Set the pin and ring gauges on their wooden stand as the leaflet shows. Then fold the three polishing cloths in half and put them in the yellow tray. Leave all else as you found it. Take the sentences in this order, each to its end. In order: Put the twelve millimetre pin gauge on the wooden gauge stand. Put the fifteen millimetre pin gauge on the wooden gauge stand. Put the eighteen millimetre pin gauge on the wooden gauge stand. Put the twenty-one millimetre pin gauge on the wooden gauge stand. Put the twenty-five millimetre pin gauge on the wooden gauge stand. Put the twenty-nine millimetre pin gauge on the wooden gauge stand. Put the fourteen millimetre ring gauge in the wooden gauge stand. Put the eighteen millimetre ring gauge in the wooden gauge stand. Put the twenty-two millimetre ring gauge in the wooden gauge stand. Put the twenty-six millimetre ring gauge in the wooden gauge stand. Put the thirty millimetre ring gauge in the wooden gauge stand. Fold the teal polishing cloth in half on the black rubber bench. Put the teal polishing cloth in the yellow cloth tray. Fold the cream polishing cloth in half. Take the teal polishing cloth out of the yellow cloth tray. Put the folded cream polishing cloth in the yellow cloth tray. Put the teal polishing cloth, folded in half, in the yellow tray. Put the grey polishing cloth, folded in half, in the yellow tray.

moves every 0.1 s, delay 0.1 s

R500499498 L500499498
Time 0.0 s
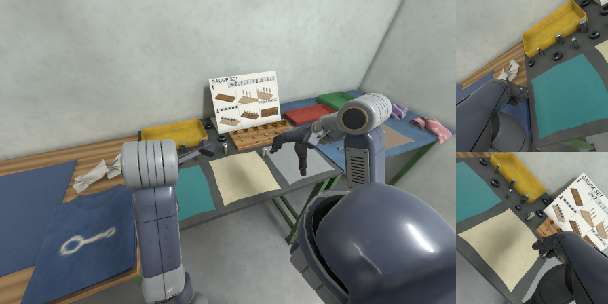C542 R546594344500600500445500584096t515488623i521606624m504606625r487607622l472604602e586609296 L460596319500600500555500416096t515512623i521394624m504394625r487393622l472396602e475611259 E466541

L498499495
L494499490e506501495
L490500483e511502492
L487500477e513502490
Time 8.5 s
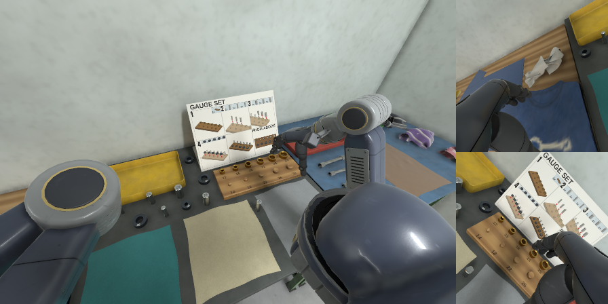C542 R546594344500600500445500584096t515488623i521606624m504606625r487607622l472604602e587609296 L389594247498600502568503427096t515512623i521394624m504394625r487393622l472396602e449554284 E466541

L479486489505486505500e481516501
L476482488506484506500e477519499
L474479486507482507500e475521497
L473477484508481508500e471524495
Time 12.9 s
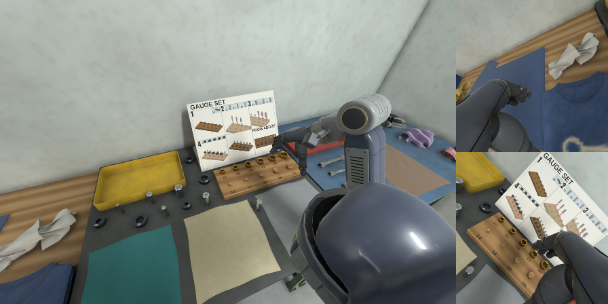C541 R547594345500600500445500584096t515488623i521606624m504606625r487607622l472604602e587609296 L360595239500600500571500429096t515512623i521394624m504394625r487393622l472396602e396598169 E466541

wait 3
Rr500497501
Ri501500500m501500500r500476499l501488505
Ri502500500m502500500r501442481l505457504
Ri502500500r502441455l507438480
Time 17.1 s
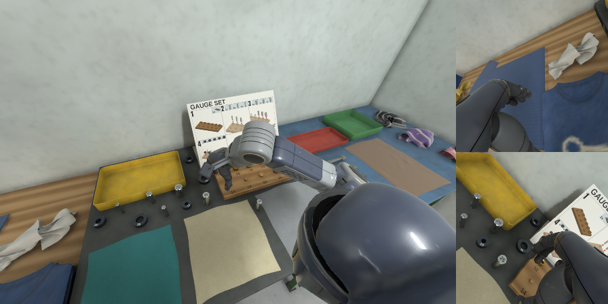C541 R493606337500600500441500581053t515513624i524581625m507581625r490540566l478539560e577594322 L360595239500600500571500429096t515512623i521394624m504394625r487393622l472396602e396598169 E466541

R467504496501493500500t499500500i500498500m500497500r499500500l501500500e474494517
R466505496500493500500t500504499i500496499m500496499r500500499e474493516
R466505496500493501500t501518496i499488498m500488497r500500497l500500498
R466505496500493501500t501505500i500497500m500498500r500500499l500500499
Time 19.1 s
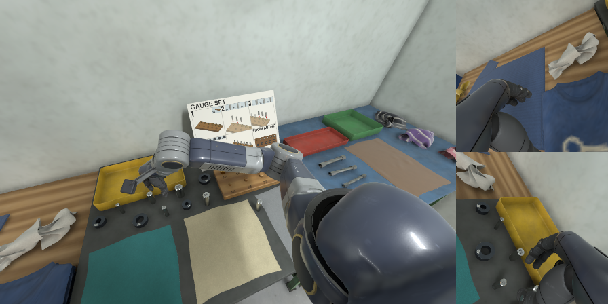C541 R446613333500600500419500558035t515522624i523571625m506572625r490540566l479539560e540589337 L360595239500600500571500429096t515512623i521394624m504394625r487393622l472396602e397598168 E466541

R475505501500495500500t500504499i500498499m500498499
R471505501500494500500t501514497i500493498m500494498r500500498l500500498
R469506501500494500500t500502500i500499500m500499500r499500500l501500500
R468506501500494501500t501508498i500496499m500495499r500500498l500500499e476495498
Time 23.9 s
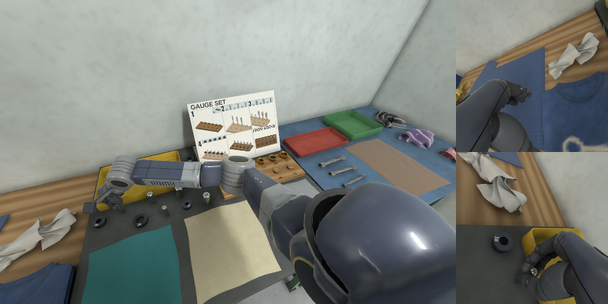C541 R405639336500600500407500538001t516541624i524557625m506558625r490540562l479539556e508592330 L360595239500600500571500429096t515512623i521394624m504394625r487393622l472396602e397598168 E466541

Rr500500497l500500498
hold
Rt501518492r500501497l500500498
R501498500
R501492500
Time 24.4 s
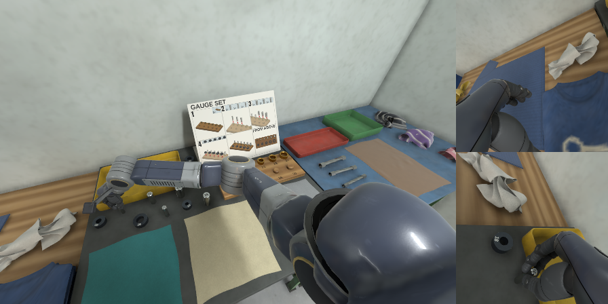C541 R405638336500600500407500538001t516541624i524556625m506558625r490540558l479539553e508592330 L360595239500600500571500429096t515512623i521394624m504394625r487393622l472396602e397598168 E466541

R501483500r500501498l500501499
R502474500
R503469500e498484506
R507469502500501500500t500517493r499501499l500501499e502484507
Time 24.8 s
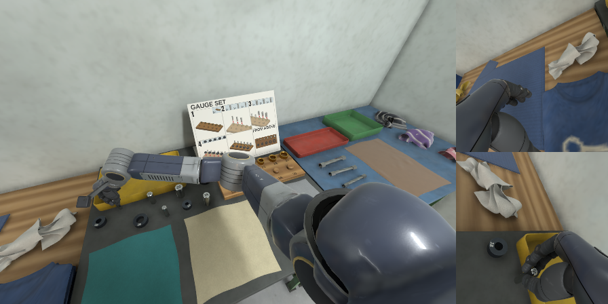C541 R405630336500600500407500538001t516541624i524556625m506558625r490541557l479540552e508590330 L360595239500600500571500429096t515512623i521394624m504394625r487393622l472396602e397598168 E466541

R513473505500502500500e507489507
R520481509500505500500e513493508
R527488513500508500500
R533494515500509500500
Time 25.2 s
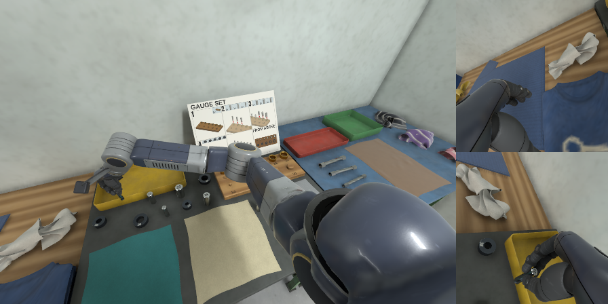C541 R411620339500600500410500543001t515541624i524556625m505558625r490542556l478541551e511585334 L360595239500600500571500429096t515512623i521394624m504394625r487393622l472396602e397599168 E466541

R536498516500510500500
R536500517500510500500
R536499518500509499500e528504504
R537499518500509499500e528501504
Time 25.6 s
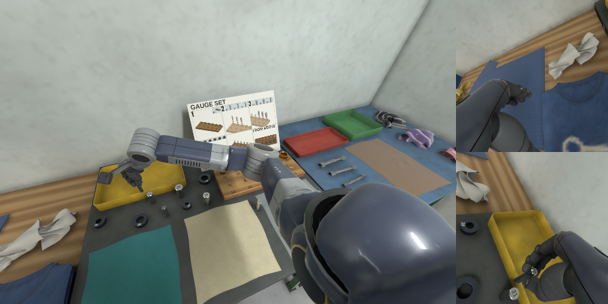C542 R426620346499600500417499556001t515541624i524556625m505558625r490542556l478541551e524587336 L360595239500600500571500429096t515512623i521394624m504394625r487393622l472396602e397599168 E466541

R537499517500509500500
R536499517500510500500
R536498517500510500500
R536499517500509499500e527503498
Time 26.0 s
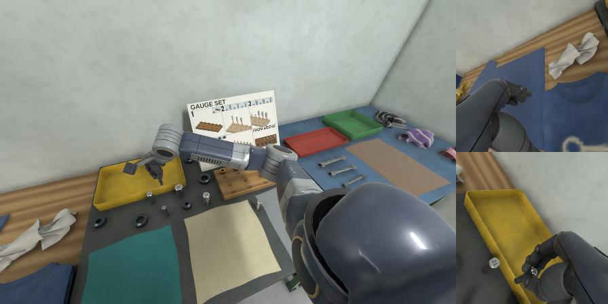C542 R442619353499600501426499567001t515541624i524556625m505558625r490542556l478541551e536589337 L360595239500600500571500429096t515512623i521394624m504394625r487393622l472396602e397598168 E466541

R536499517500509499500e527501498
R536499517500509500500e526502496
R536499518499510500500e526502495
R537499518499510500500
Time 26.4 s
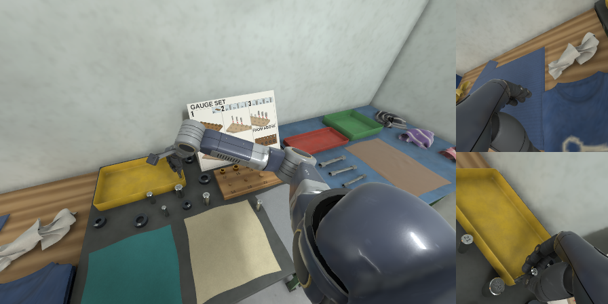C542 R458619361500600501436499577001t515541624i524556625m505558625r490542556l478541551e549591335 L360595239500600500571500429096t515512623i521394624m504394625r487393622l472396602e397599168 E466541

R537499517500509500500
R536499517500509499500
R536499517500510499500
R536499517500510500500e522501491
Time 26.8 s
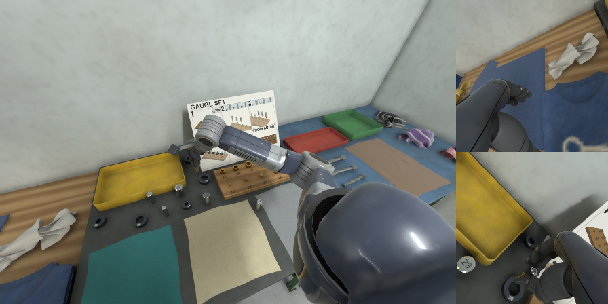C542 R473619368500600500448500586001t515541624i524556625m505558625r490542556l478541551e559593331 L360595239500600500571500429096t515512623i521394624m504394625r487393622l472396602e397598168 E466541

R536499517500509500500e521499491
R536499517500509500500t499517493m500490495r500501500l500501500e519500491
R534500516500509500500e517501491
R527506513500507499500
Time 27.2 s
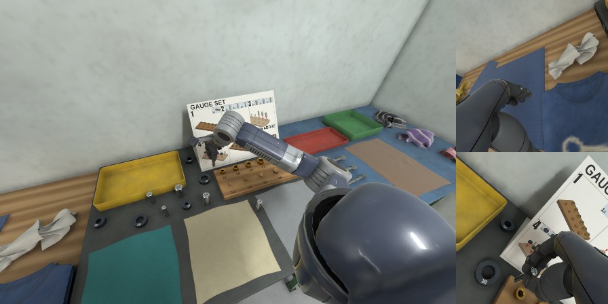C542 R489619376500600500461500592001t515541624i524556625m506558625r490542556l478542551e569593327 L360595239500600500571500429096t515512623i521394624m504394625r487393622l472396602e397598168 E466541

R519512509501505499500
R510516504
R503515500500501500500
R501509499
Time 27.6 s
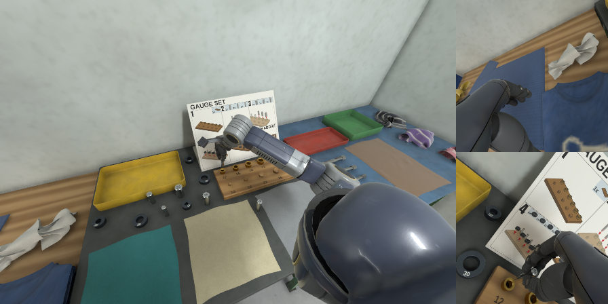C542 R496624379500600500467500594001t515541624i524556625m506558625r490543556l478542551e573596323 L360595239500600500571500429096t515512623i521394624m504394625r487393622l472396602e396598168 E466541

R501503499
hold
R500499499
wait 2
R501501498502500501500
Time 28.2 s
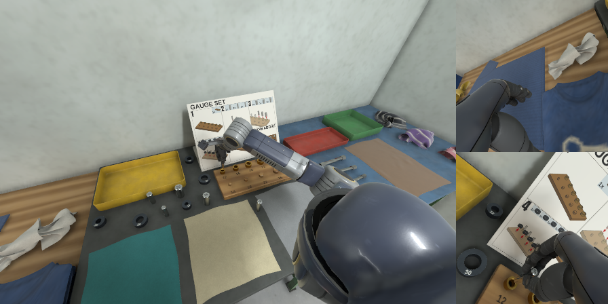C542 R496626379500600500467500594001t515541624i524556625m506558625r490543556l478542551e573598322 L360595239500600500571500429096t515512623i521394624m504394625r487393622l472396602e397598168 E466541

R501502497503500501500
R501504496504500501500
R501506496505500501500
R501506496505500501500
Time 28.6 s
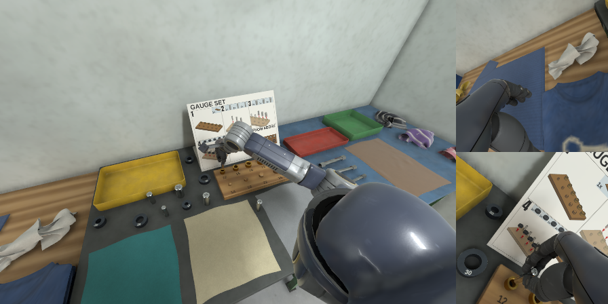C542 R496627378499600504467496594001t515541624i524556625m506558625r490543556l478542551e574600320 L360595239500600500571500429096t515512623i521394624m504394625r487393622l472396602e397598168 E466541

R501503497504500501500
R501501498
R501500499501500500500
hold
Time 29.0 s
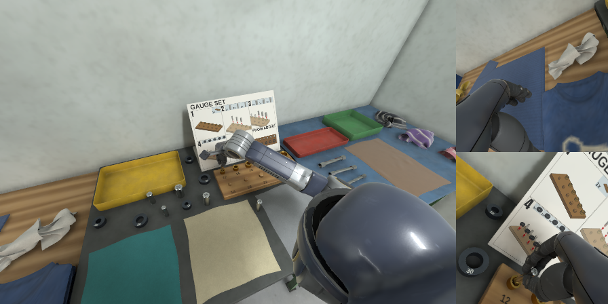C541 R496629378498600509467491594001t515541624i524556625m506558625r490543556l478542551e575603317 L360595239500600500571500429096t515512623i521394624m504394625r487393622l472396602e397598168 E466541

hold
hold
R501501499
R501502500
R501503500
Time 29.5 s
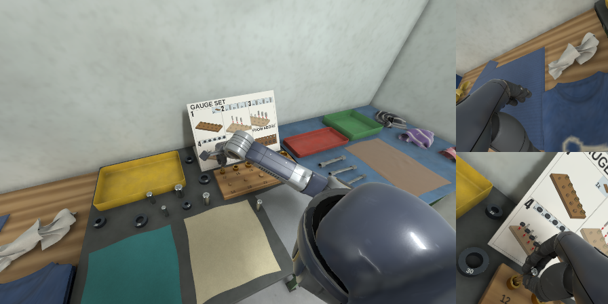C542 R496629377498599510467490594001t515541624i524556625m506558625r490543556l478542551e575603317 L360595239500600500571500429096t515512623i521394624m504394625r487393622l472396602e397598168 E466541

R501503499
R501503499
R501503500t499516494i498490496m500489495
R501503500
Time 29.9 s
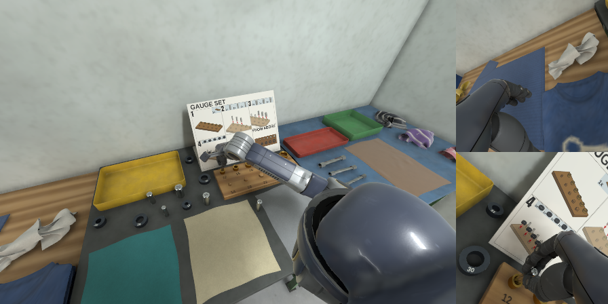C541 R496631378498600510467490594001t515541624i524556625m506558625r490543556l478542551e575604316 L360595239500600500571500429096t515512623i521394624m504394625r487393622l472396602e397598168 E466541

R501503499
R501502499e501498501
R501502500t501518493
R501502500
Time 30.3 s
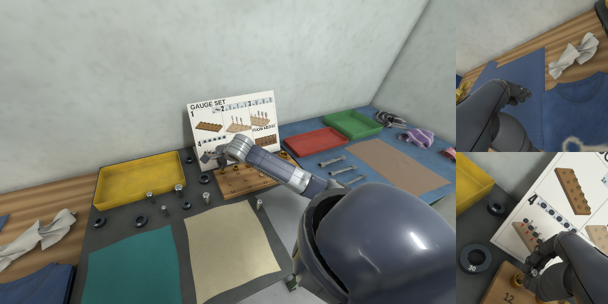C541 R496632377499600510467490594001t514540624i524555625m506558625r490543556l478542551e575604316 L360595239500600500571500429096t515512623i521394624m504394625r487393622l472396602e397598168 E466541

hold
R501501500
R501501500
R501502499
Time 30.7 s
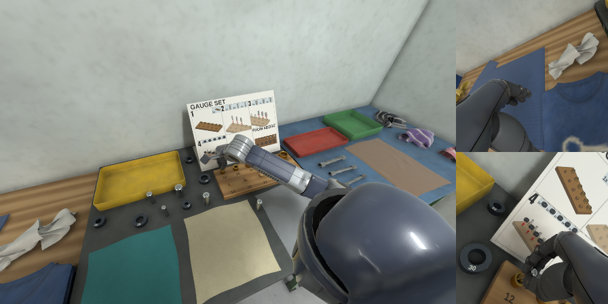C541 R496633378498600510467490594001t514540624i524555625m506558625r490543556l478542551e575604316 L360595239500600500571500429096t515512623i521394624m504394625r487393622l472396602e396598168 E466541

hold
R501503500
R501504500
R501500500
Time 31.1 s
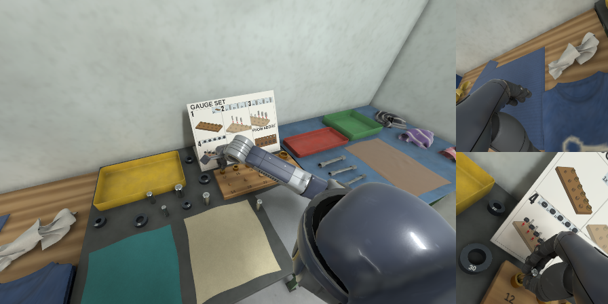C541 R496633378498599510467490594001t514540624i524555625m506558625r490543556l478542551e575604316 L360595239500600500571500429096t515512623i521394624m504394625r487393622l472396602e396598169 E466541

hold
R501500500
hold
hold
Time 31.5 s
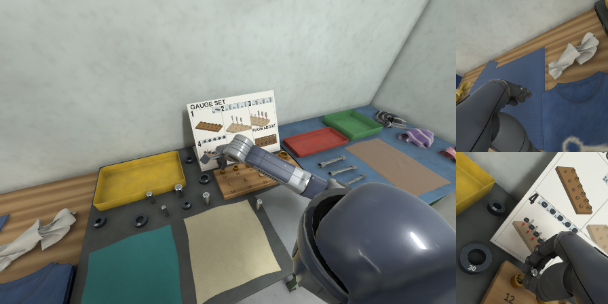C541 R496633378499600510467490594001t514540624i524555625m506558625r490543556l478542551e575604316 L360595239500600500571500429096t515512623i521394624m504394625r487393622l472396602e396598169 E466541

hold
Rt502514494i498493497m500491495
Rt501506498i499497499m500497498
Rt500499500i500501500m500501500
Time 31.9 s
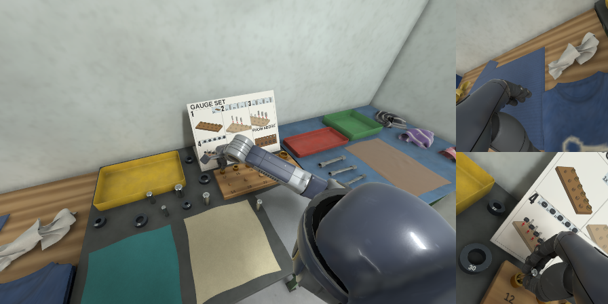C541 R496633378499600510467490594002t514540624i524555625m506558625r490543556l478542551e575604316 L360595239500600500571500429096t515512623i521394624m504394625r487393622l472396602e396598169 E466541

Rt500498500i500502500m500502500
Rt500497500i500503500m500503500
Rt500496500i500504500m500504500
Rt500486500i501513500m500512500r500498503l500500502
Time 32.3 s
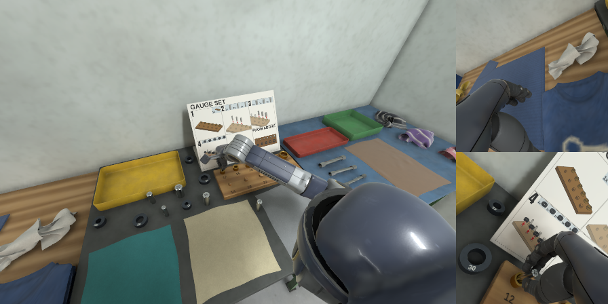C541 R496633378499600510467490594008t514537624i524558625m506561625r490543556l478542551e575604316 L360595239500600500571500429096t515512623i521394624m504394625r487393622l472396602e396598168 E466541

Rt501487500i500512500m500510500r500498506l501498505
Rt501491500i500508500m500505500r500498506l501497505
Rr500500502l501498505
Rr500500502l500500502
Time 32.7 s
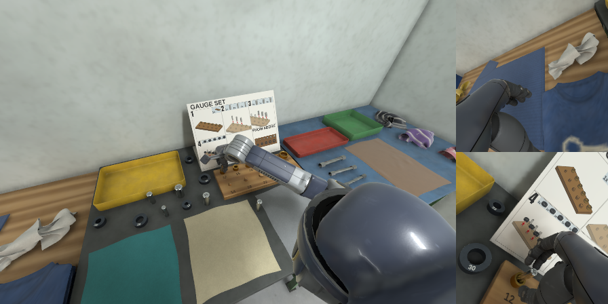C541 R496633378499600510467490594031t515524624i524570625m506571625r490540562l478540556e575604315 L360595239500600500571500429096t515512623i521394624m504394625r487393622l472396602e396598168 E466541

R501494499r500500502l500500502
R501488499r500499503l500500502
R500479499r500500502
R500473499r500500502l501500501
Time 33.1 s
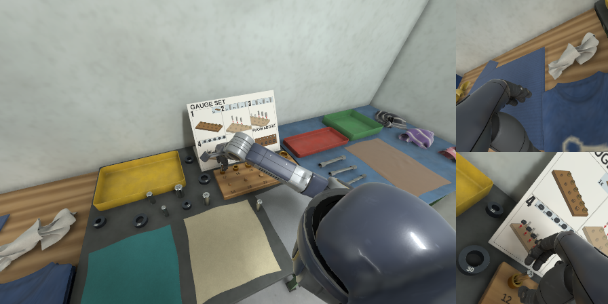C542 R496630378499599510467490594031t515524624i524570625m506570625r490540564l478539559e575603316 L360595239500600500571500429096t515512623i521394624m504394625r487393622l472396602e396598168 E466541

R500480499
hold
hold
hold
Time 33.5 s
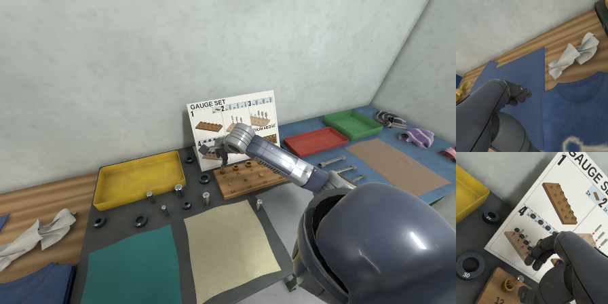C541 R496623378498599510467490594031t515524624i524570625m506570625r490540566l479539560e575600319 L360595239500600500571500429096t515512623i521394624m504394625r487393622l472396602e397598168 E466541

R496500495500499500500
R490499489499498500500e496497505
R484499483499497500500
R480499480499496499500
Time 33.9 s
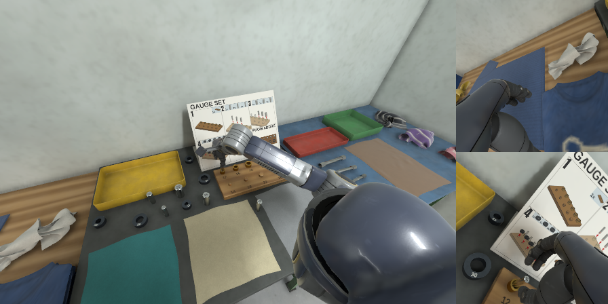C542 R493623375498600509465491593031t515524624i524570625m506570625r490540566l479539560e574600320 L360595239500600500571500429096t515512623i521394624m504394625r487393622l472396602e396598168 E466541

R477500477499495499500
R475500475499494500500e484499509
R474500474498494500500e483498510
R474499474498495499500e481498511
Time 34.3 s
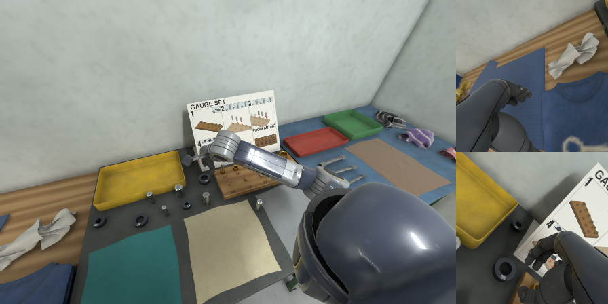C541 R482623365499600507458493590031t515524624i524570625m506570625r490540566l479539560e569600323 L360595239500600500571500429096t515512623i521394624m504394625r487393622l472396602e397598168 E466541

R474499474498495499500e479498511
R474500474498494500500e479498510
R475500475499494500500
R475499475499495500500
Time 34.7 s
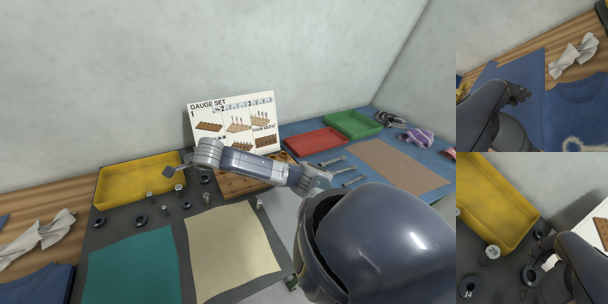C541 R470623353499600504450496587031t515524624i524570625m506570625r490540566l479539560e560599328 L360595239500600500571500429096t515512623i521394624m504394625r487393622l472396602e397598168 E466541

R475499475498495500500
R474499474498495499500
R474500474499495499500e473495507
R475500475499494500500e474495505
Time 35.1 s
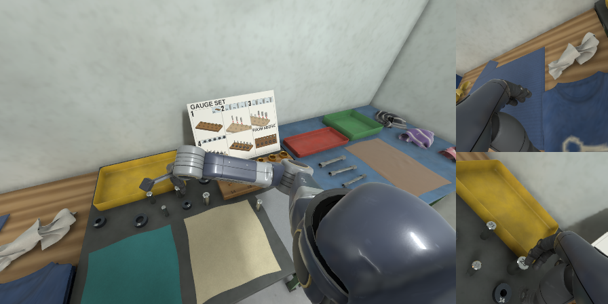C541 R458623343500600502444498583031t515524624i524570625m506570625r490540566l479539560e548599332 L360595239500600500571500429096t515512623i521394624m504394625r487393622l472396602e397598168 E466541

R476501476498494500500e475498503
R478503478498495500500e476500501
R485511484499497500500e485504498
R493519491e495508495
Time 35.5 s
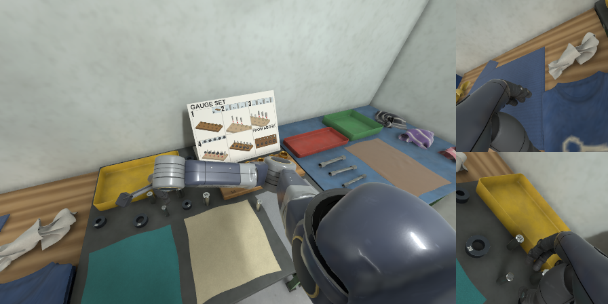C541 R447625333500600500437500578031t515524624i524570625m506570625r490540566l479539560e537597333 L360595239500600500571500429096t515512623i521394624m504394625r487393622l472396602e397598168 E466541

R498520496
R501516499
R502509500
hold
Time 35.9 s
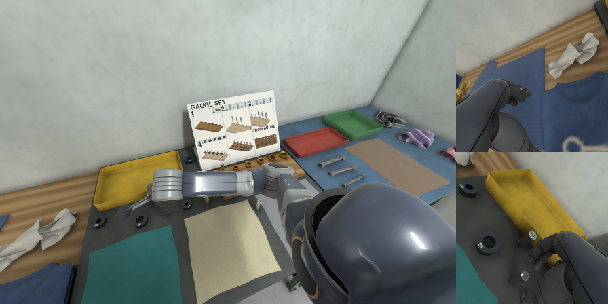C541 R446633331500600500437500578031t515524624i524570625m506570625r490540566l479539560e536601331 L360595239500600500571500429096t515512623i521394624m504394625r487393622l472396602e397599168 E466541

hold
hold
R501502500
R501505500
R501508500500499500500
